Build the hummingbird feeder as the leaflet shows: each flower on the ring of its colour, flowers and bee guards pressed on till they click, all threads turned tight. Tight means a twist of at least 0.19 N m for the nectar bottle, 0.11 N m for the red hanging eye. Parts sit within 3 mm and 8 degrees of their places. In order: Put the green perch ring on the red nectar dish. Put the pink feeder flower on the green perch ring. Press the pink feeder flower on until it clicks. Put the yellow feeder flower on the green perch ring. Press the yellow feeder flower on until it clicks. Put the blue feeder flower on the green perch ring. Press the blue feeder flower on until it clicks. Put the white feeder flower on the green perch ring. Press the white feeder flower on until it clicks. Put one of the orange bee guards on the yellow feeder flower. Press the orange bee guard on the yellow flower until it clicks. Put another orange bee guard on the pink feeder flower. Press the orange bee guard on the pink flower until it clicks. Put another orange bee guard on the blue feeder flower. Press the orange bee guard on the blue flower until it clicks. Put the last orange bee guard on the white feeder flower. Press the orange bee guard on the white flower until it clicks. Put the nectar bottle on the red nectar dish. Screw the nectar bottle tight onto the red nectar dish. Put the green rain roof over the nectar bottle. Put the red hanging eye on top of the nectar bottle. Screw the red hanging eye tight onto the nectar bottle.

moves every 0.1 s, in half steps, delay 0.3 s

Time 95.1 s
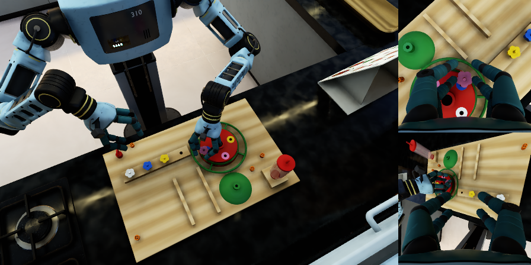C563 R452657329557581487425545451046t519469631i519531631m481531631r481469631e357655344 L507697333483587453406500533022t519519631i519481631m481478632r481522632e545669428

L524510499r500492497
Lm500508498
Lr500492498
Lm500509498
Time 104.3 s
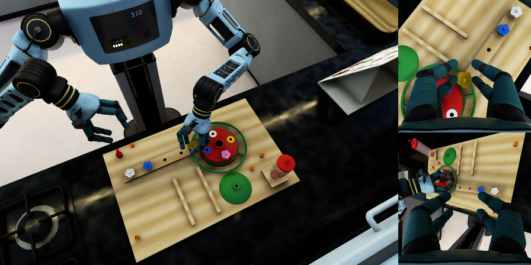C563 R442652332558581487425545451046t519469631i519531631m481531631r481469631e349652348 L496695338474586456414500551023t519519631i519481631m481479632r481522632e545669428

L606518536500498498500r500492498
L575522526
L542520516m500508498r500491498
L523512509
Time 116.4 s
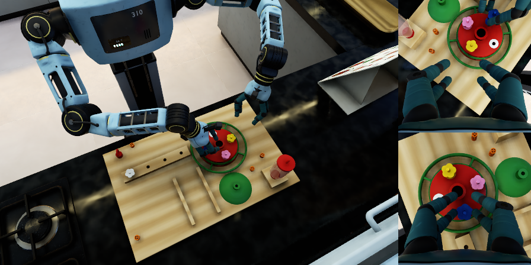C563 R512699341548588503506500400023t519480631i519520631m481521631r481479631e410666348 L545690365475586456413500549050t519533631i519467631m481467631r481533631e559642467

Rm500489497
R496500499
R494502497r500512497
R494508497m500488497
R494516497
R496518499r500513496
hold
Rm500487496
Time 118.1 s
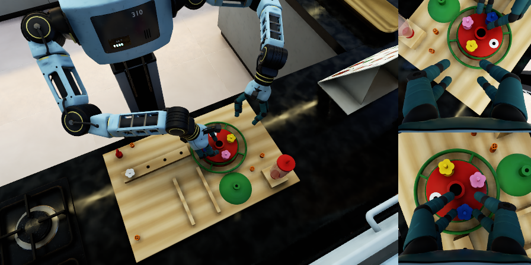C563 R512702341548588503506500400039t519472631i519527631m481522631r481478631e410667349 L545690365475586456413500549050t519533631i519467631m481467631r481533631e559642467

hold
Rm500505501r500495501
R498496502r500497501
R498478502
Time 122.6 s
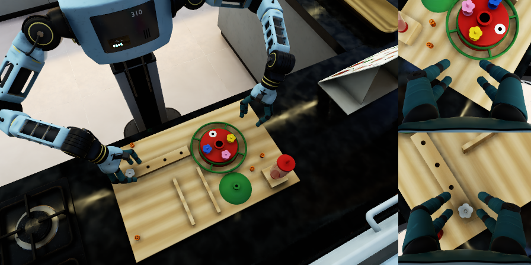C563 R443703319547588494488500401047t519468631i519531631m481531631r481468631e348661353 L551697368471587459418500557050t519533631i519467631m481467631r481533631e558644467

R498514500
R498506500
hold
hold
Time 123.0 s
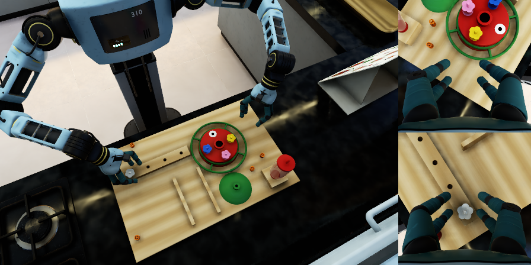C563 R443705318547588494488500401047t519468631i519531631m481531631r481468631e348661354 L551697368471587459418500557050t519533631i519467631m481467631r481533631e558644467

hold
R500500502t500512500i500488500m500488500r500512500
R500502500t500507498i500490498m500491498r500510498
Rt500504500i500496500m500496500r500504500
Rt500505500i500495500m500495500r500505500
Rt500504501m500497501
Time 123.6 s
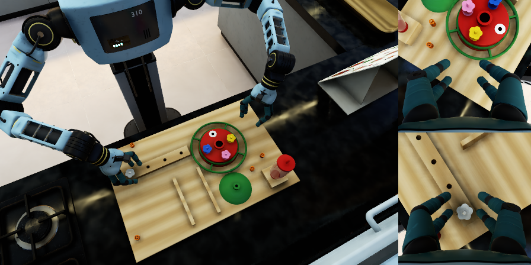C563 R443706318547588494488500401043t519470632i519530631m481530631r481470631e348662354 L551697368471587459418500557050t519533631i519467631m481467631r481533631e558644467

Rt500504500m500496500
Rt500507497i500489496m500488496r500512496
Rt500514494i500479491m500477490r500524490
Rt500500501i500501501m500497500r500503500
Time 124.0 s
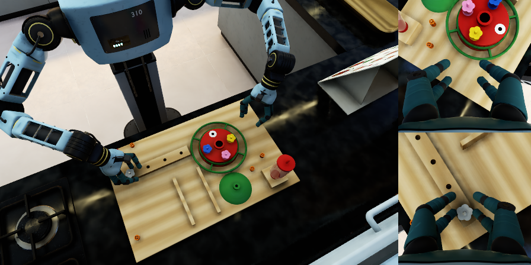C563 R443706318547588494488500401029t519478631i519522631m481523631r481477631e348662354 L551697368471587459418500557050t519533631i519467631m481467631r481533631e558644467

R500494502t500495502r500502500
R505474505t500492503
R515454510m500496500r500504499
R545454526500504500500
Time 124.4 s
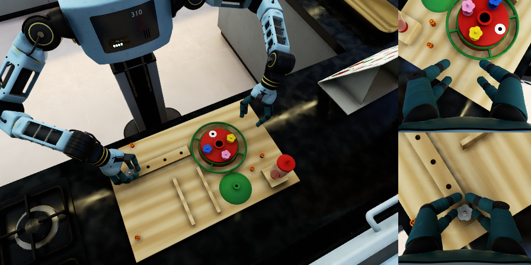C563 R443706318547588494488500401003t519488628i519508626m481521631r481479631e348662354 L551697368471587459418500557050t519533631i519467631m481467631r481533631e558644467

R575468544500506500500i500501500m500495499r500505499
R602484556500510500500m500494499e585544479
R615490562500510498500r500506499
R619494564500510498500
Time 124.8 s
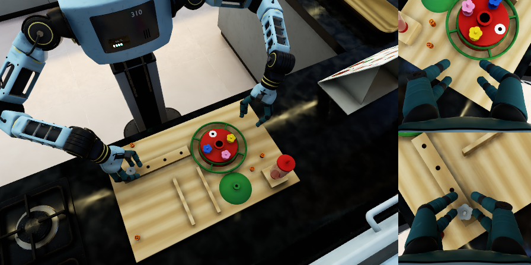C563 R446701319547588494487500401022t519481631i519519631m481522632r481478632e350662352 L551696368472587459418500557050t519533631i519467631m481467631r481533631e558644467

R618492566498510498500m500493498r500507498
R616492566498510500500
R616492566498510500500r500508498
R616492566500510500500m500492497e625516504
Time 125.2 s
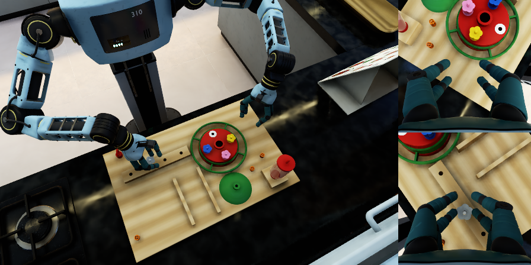C563 R464699328546588492482500402023t519481631i519519631m481522632r481478632e365668349 L551697368472587459418500557050t519533631i519467631m481467631r481533631e558644466

R618494566500510498500r500508498e625512513
R618494566500510498500r500509498e624506521
R617494564498510498500m500492497e622496526
R615494564498510498500m500491497r500509497e619488532
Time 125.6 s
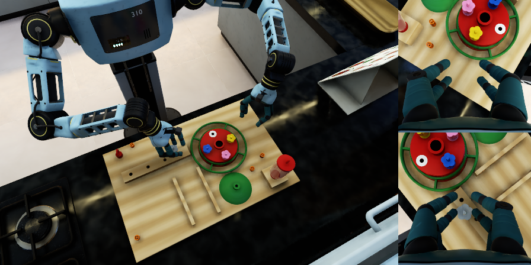C563 R484698339545588489476500403023t519481631i519519631m481521632r481478632e385672347 L551697368472587459418500557050t519533631i519467631m481467631r481533631e558644467

R609494561498508498500r500510497e612484537
R588502552500506498500
R562510536500506498500m500490497
R536512521r500511497
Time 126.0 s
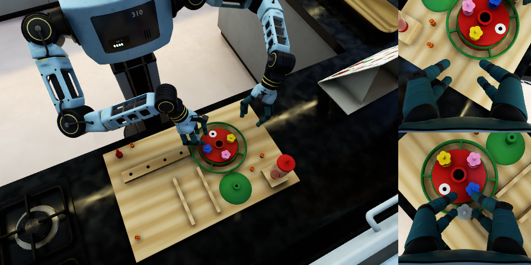C563 R504698349545588486471500404023t519481631i519519631m481521631r481478632e406672351 L551697368472587459418500557050t519533631i519467631m481467631r481533631e558644467

R517510510
Rm500489497
Rr500512496
R500500502
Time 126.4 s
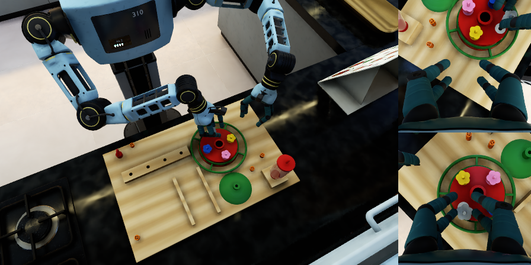C563 R517699356544588485467500406023t519481631i519519631m481521631r481479632e418670356 L551697368471587459418500557050t519533631i519467631m481467631r481533631e558644467

Rm500488497
Rr500512496
hold
Rm500487497r500513496
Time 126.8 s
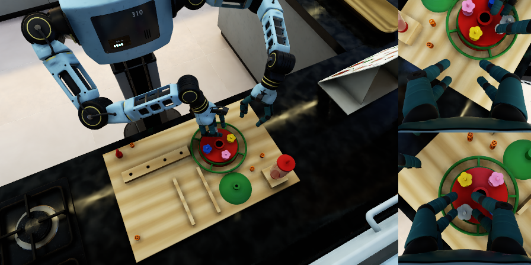C563 R518699356545588485467500406023t519481631i519519631m481521631r481479631e419670357 L551697368471587459418500557050t519533631i519467631m481467631r481533631e558644467

hold
Rm500486496
R496500501
R494502499r500514495
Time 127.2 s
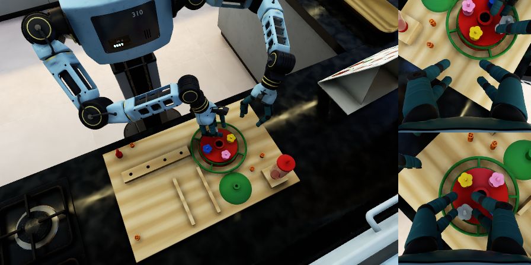C563 R518699356545588485467500406023t519481631i519519631m481521632r481479631e419670357 L551697368471587459418500557050t519533631i519467631m481467631r481533631e558644467

R492506497m500485495
R494512497
R496518499
R496516501r500514495
Rm500484494r500515495
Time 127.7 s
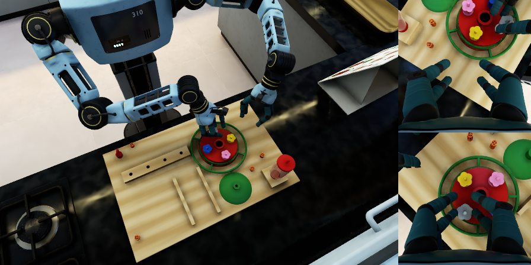C563 R517700356545588485467500406023t519481631i519519631m481521632r481479631e419670356 L551697368471587459418500557050t519533631i519467631m481467631r481533631e558644467

hold
hold
Rm500484494
hold
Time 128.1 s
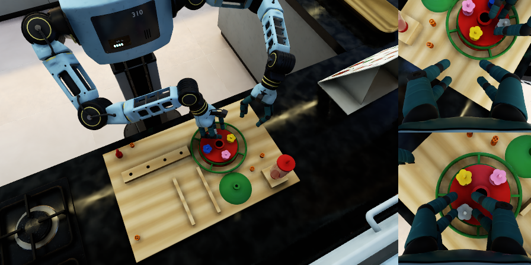C563 R517703356545588485467500406023t519481631i519519631m481521632r481479631e418671357 L551697368471587459418500557050t519533631i519467631m481467631r481533631e558644467

Rt500488500i500512500m500496496r500503497
Rt500486500i500514500m500500497r500499497
Rm500502497r500497498
Rt500495500m500504499r500496499
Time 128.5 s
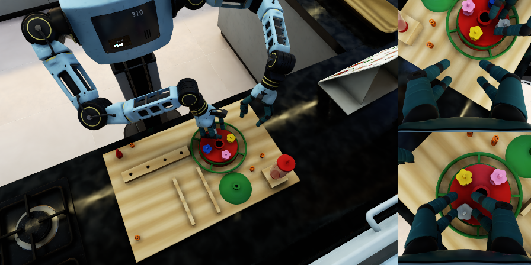C563 R517703356545588485467500406023t519480631i519520631m481521631r481479631e418671357 L551697368471587459418500557050t519533631i519467631m481467631r481533631e558644467

Rm500505500r500495500
Rm500508502r500493501
R498486502m500508502r500493502
R498466502
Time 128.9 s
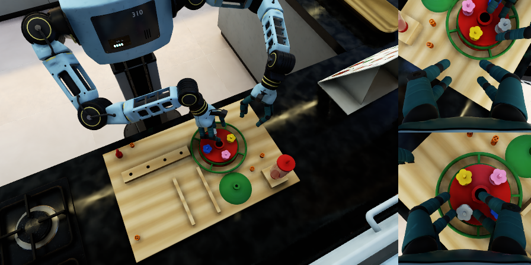C563 R517703356545588485467500406049t519467631i519532631m481523629r481476629e418671357 L551697368471587459418500557050t519533631i519467631m481467631r481533631e558644467

R502456512m500504501
R510466532r500498500e523476497
R516484547e526476499
R514500544e522478501
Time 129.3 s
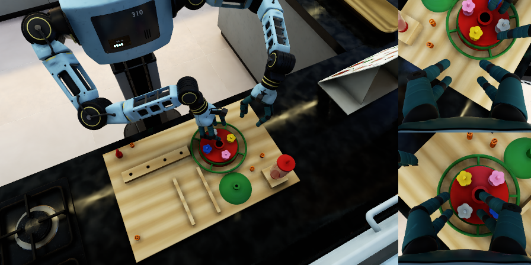C563 R517701356545588485467500406050t519467631i519533631m481531631r481469631e418670356 L551697368471587459418500557050t519533631i519467631m481467631r481533631e558644467

R510512534e514486500
R503518521e506490497
R501522510e503494496
R499524506
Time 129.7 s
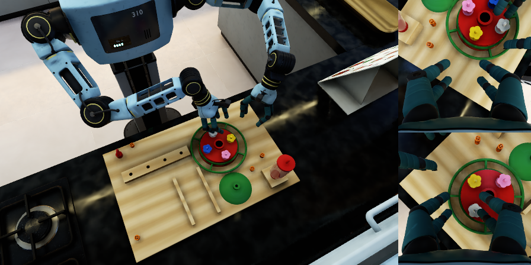C563 R520697362545588484467500406050t519467631i519533631m481533631r481467631e422667356 L551697368471587459418500557050t519533631i519467631m481467631r481533631e558644467

R499526504
hold
Rm500498501
Rm500497502
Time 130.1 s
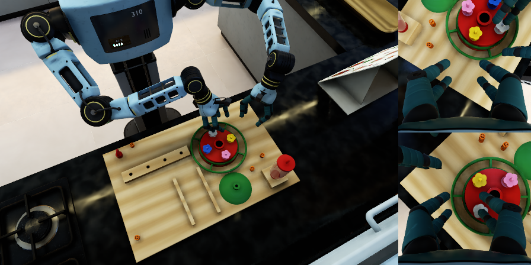C563 R521699364545588483467499406050t519467631i519533631m481535630r481467631e423665355 L550696368472587459418500557050t519533631i519467631m481467631r481533631e558644466

Rm500496502
Rm500496503
Rm500495503
hold
Rm500495503
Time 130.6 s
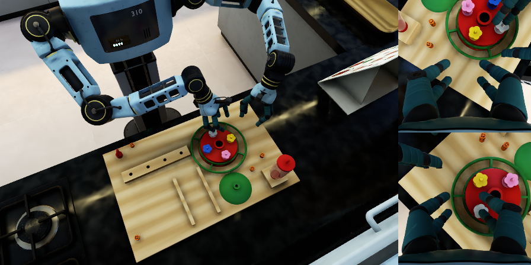C563 R521700365544588482467497406050t519467631i519533631m481535630r481467631e423665356 L551697368471587459418500557050t519533631i519467631m481467631r481533631e558645466

R500520500506500497500m500494502
Rm500494502
hold
hold
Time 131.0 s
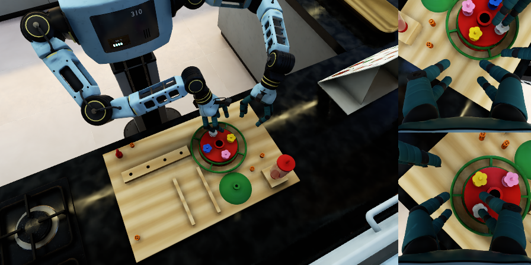C563 R520700364544588482467497406050t519467631i519533631m481534631r481467631e423665356 L551697368472587459418500557050t519533631i519467631m481467631r481533631e558645466

Rm500494501
hold
Rm500494500
Rm500494500
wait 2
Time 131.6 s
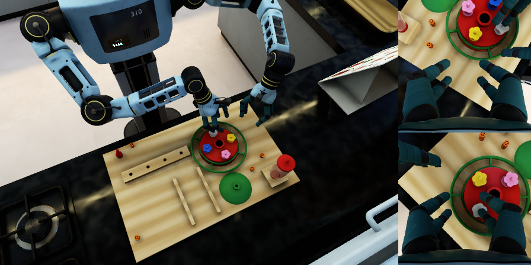C563 R520700364544588482467497406050t519467631i519533631m481534632r481467631e423665356 L551696368472587459418500557050t519533631i519467631m481467631r481533631e558645466

Rm500494501
hold
Rm500493501
hold
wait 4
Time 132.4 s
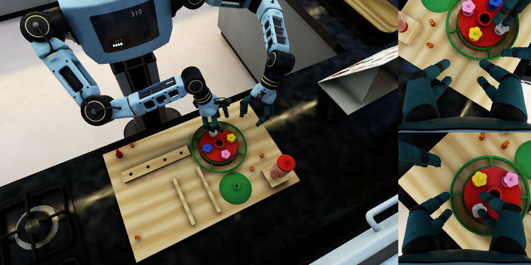C563 R520700364544588482467498406050t519467631i519533631m481534631r481467631e423665356 L551696368472587459418500557050t519533631i519467631m481467631r481533631e558644466

hold
hold
Rm500493500
hold
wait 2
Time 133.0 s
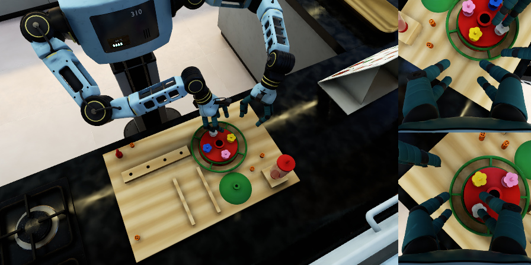C563 R520700364544588482467498406050t519467631i519533631m481533631r481467631e423665356 L551696368472587459418500557050t519533631i519467631m481467631r481533631e558644466

Rm500494501
hold
hold
hold
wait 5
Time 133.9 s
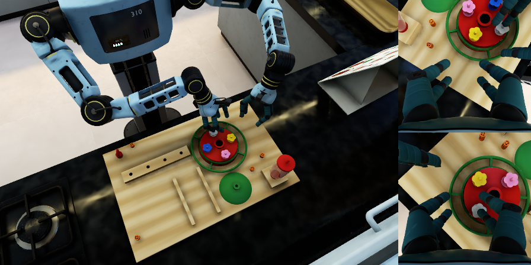C563 R520700364544588483467498406050t519467631i519533631m481533631r481467631e423665356 L551696368472587459418500557050t519533631i519467631m481467631r481533631e558644466

Rm500494502
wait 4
Rm500495501
hold
Rm500495500
hold
Rm500496500
hold
hold
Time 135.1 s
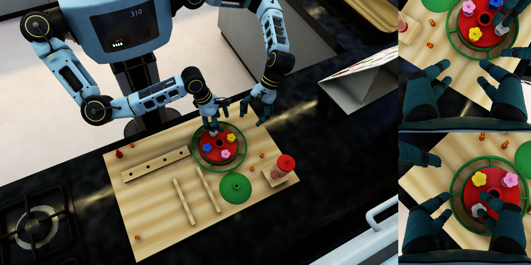C563 R520700364544588482467498406050t519467631i519533631m481532632r481467631e423665356 L550696368472587459418500557050t519533631i519467631m481467631r481533631e558644466

Rm500496501
hold
hold
hold
Rm500496502
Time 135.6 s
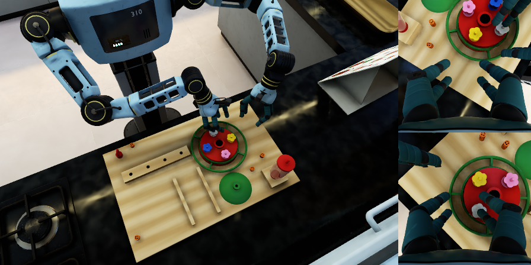C563 R520700364544588483467498406050t519467631i519533631m481533631r481467631e423665356 L551696368472587459418500557050t519533631i519467631m481467631r481533631e558644466

hold
hold
hold
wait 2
Rm500497501
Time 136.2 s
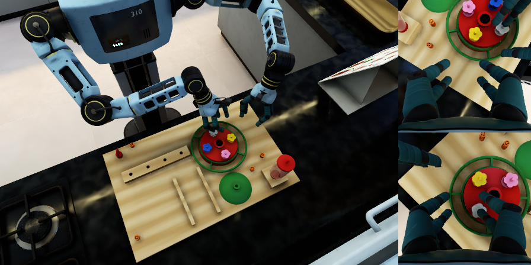C563 R520700365544588483467498406050t519467631i519533631m481533631r481467631e423665356 L551696368472587459418500557050t519533631i519467631m481467631r481533631e558644466

hold
hold
hold
hold
hold
Rm500497501
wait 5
Rm500498501
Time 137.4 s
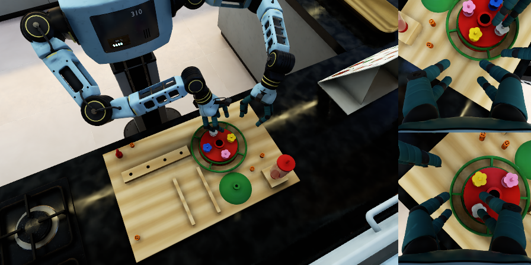C563 R520700365544588483467498406050t519467631i519533631m481533631r481467631e423665356 L551696368472587459418500557050t519533631i519467631m481467631r481533631e558644466

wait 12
Rm500498502
hold
hold
hold
hold
hold
hold
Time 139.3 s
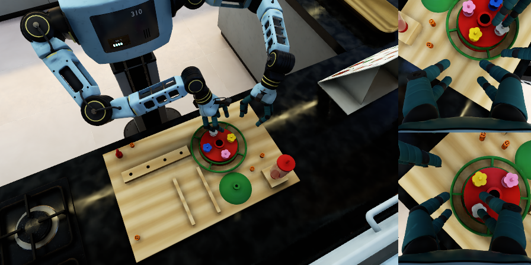C563 R520700365544588483467498406050t519467631i519533631m481533631r481467631e423665356 L551696368472587459418500557050t519533631i519467631m481467631r481533631e558644466

hold
hold
hold
Rm500499501
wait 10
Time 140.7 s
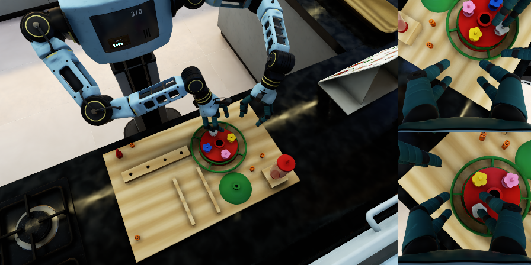C563 R521700365544588483467498406050t519467631i519533631m481533631r481467631e423665356 L551696368472587459418500557050t519533631i519467631m481467631r481533631e558644466

hold
hold
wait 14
Rm500499502
hold
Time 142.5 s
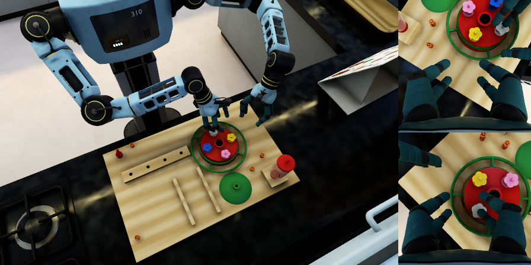C563 R521700365544588483467498406050t519467631i519533631m481533631r481467631e423665356 L551696368472587459418500557050t519533631i519467631m481467631r481533631e558644466

hold
hold
R495490495 L508506471500494500500t500490500i500510500m500511500r500489500
R485470488 L516514440498486500500t500496500i500506500m500506500r500494500
R460466470 L523522404498478502500t500488498i500518496m500518496r500482496
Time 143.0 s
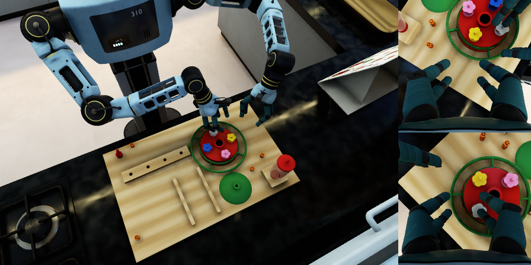C563 R521700365544588483467498406050t519467631i519533631m481533631r481467631e423665356 L551696368472587459418500557050t519533631i519467631m481467631r481533631e558644466

R429472456m500500499 L523524386496474501500t500495500i500505500m500505500r500495500
R402486445m500501499e411516458 L522526378496472499500i500503501
R389496439e398518462 L522526380496472497500t500496499i500506499m500506499r500493499
R385500436m500501499 L519528400496476497500t500487496i500520493m500521493r500479493
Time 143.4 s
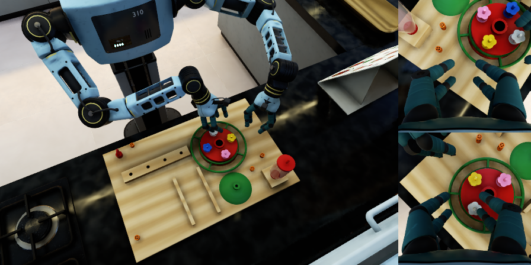C563 R518696362545588484467499406050t519467631i519533631m481532633r481467631e421664354 L554699358474586456414499550030t519524630i519478630m481478630r481522630e558652460

R386502434 L516528427498480498500t500500501i500499501m500499501r500502501
R386504434 L510522457t500504502i500493502m500493502
R386502434 L505514476
R386504434 Lr500506501
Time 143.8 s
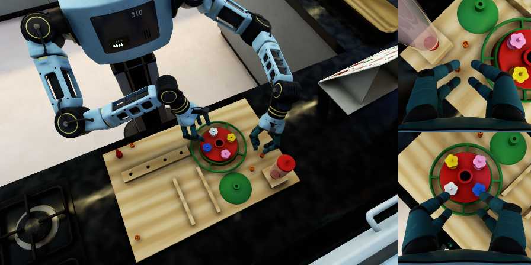C563 R500695352546588484467500406050t519467631i519533631m481533632r481467631e405667347 L558704339479585452407499538011t519515628i519489628m481489628r481510628e554661442

R387502437
R400504444e400490505 L498500500
R419504455
R448502469
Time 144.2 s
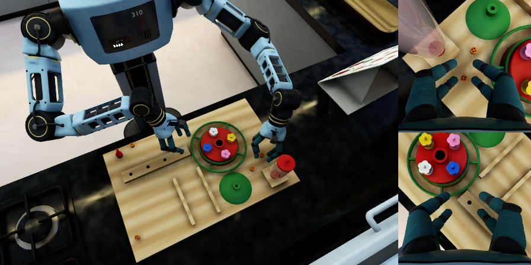C563 R482696341546588484467500406050t519467631i519533631m481533631r481467631e385666343 L559706334482585451406499534027t519522631i519479631m481479631r481521631e552662436

R470502482
hold
hold
R496498501
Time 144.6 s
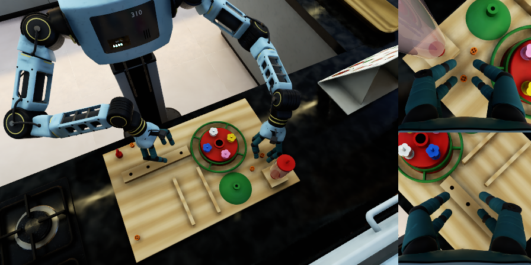C563 R470696334545588485467500405050t519467631i519533631m481533631r481467631e371664344 L559706334482585451406500534028t519522631i519478631m481478631r481522631e552663436

R496498501
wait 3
L500512500
L500522500
L500522500
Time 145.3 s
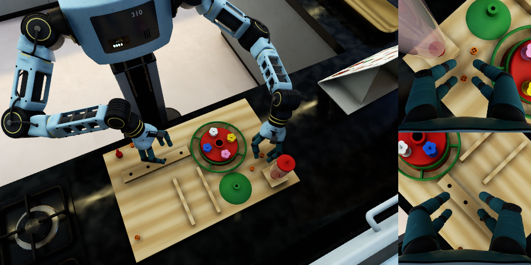C563 R469697333545588484467500406050t519467631i519533631m481533631r481467631e369664344 L559706334482585451406500534028t519522631i519478631m481478631r481522631e552663436

L498514500
L498506502
L498502502498500500500
hold
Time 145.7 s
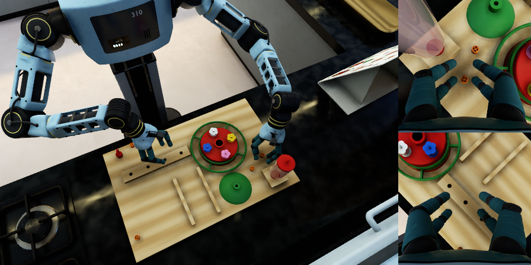C563 R469697333545588484467500406050t519467631i519533631m481533631r481467631e369664344 L560709334482585451406500534028t519522631i519478631m481478631r481522631e551663436

hold
hold
Lt500495500i500504500m500504500r500495500
L498500502
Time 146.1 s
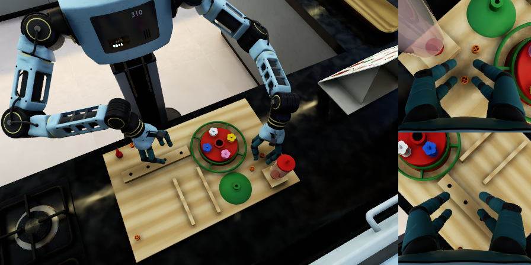C563 R469697333545588484467500406050t519467631i519533631m481533631r481467631e369664344 L560710334482585450406500534028t519522631i519478631m481478631r481522631e551664436

Lt500495500i500504500m500504500r500495500
Lt500495500i500504500m500504500r500495500
Lt500495500i500504500m500504500r500495500
Li500504500m500504500
Lt500499500i500501500m500501500r500499500
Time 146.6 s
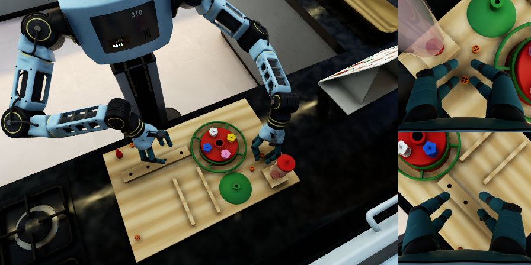C563 R469697333545588484467500406050t519467631i519533631m481533631r481467631e369664344 L560710334482585450406500534020t519517631i519481631m481482631r481518631e551664436

L494496503500498500500t500497498i500505498m500506498r500494497
L478478511500492500500t500494497i500509496m500510496r500489495
L457460523500486500500t500493497i500511496m500512495r500488495
L426446539500476500500i500508497e511496552
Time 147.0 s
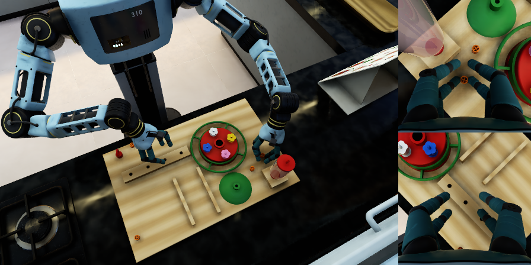C563 R469697333545588484467500406050t519467631i519533631m481533631r481467631e369664344 L560710334482585450406500534011t519513631i519485631m481484631r481514631e551664436

L402442554500468500500
L387444562500462500500t500501500i500499500m500507497r500493497
L385448561500460502500t500504502i500494502m500503499r500497499
L403464550500466502500
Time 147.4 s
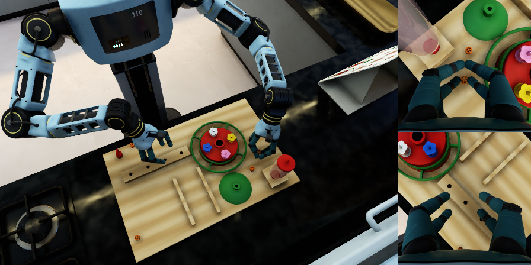C563 R469697333545588485467500406050t519467631i519533631m481533631r481467631e369664344 L554706337486585449404500527000t519507628i519493628m481486630r481513630e552663441

L429482535502474502500t500499500i500500501m500508497r500493497
L457496521502484502500t500495498i500506498m500512496r500488496
L476500511i500507497
L487502506t500498499r500489496
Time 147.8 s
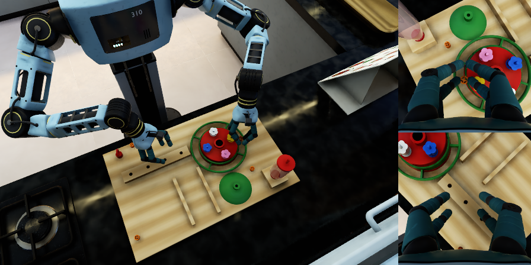C563 R469697333545588484467500406050t519467631i519533631m481533631r481467631e369664344 L537697346497585447400501506004t519510630i519490629m481485630r481513630e554662450

L493500505t500506503i500495503m500502501r500500501
hold
Lt500505502m500503501
Lm500504500
